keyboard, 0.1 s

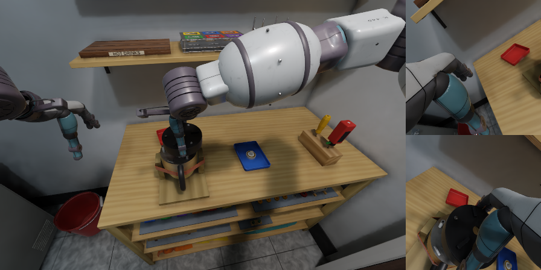R -76 380 414, 1 100 0, -16 0 99, 119, tips 22 -21 147, 30 136 150, 6 134 152. L -375 345 368, 0 100 0, 18 0 -98, 119, tips 22 14 152, 30 -130 154, 6 -130 154. Base. Head -10 42. Camera 619, 0 67 74, 100 0 0

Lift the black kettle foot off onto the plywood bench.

R> d27 f1 w2 thumb 0 1 0 index 0 -2 0
